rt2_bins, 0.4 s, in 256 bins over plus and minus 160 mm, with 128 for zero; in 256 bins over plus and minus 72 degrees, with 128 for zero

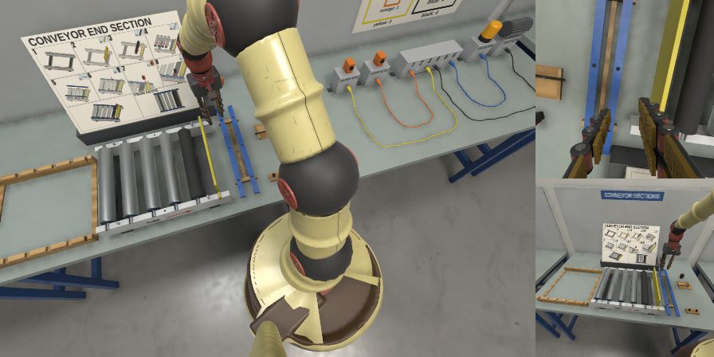R 618 -78 190, 0 0 -100, 18 98 0, 36. Base. Camera 29 152 901, 34 -28 -90, -62 -78 0

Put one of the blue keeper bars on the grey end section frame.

0 97 122 92 128 127 112 156 128 128 128
